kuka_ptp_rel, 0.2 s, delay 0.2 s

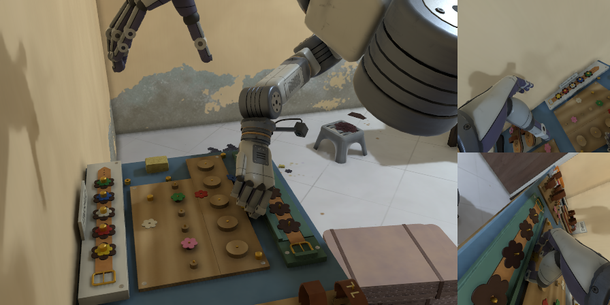R joints 35 45 -61 109 65 -48 -53, 473 -89 -7, 37 5 -93, -9 100 2, 12, tips 17 27 106, 18 64 108, 7 44 73, -10 41 65, -21 39 58. L joints 94 19 -69 89 59 -97 63, 611 28 355, 0 0 -100, -100 0 0, 96, tips 15 12 123, 21 -106 124, 4 -106 125, -13 -107 122, -28 -104 102. Torso joints 705. Base. Camera 608 659 546, -12 -87 -48, -99 14 -1

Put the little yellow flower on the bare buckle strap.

R: GRIP(0.0)
R: SET_middle({middle_x 0.0, middle_y 0.0, middle_z -1.3})
R: SET_ring({ring_x 0.0, ring_y 0.0, ring_z -1.2})
R: SET_little({little_x -0.4, little_y 0.0, little_z -1.1})
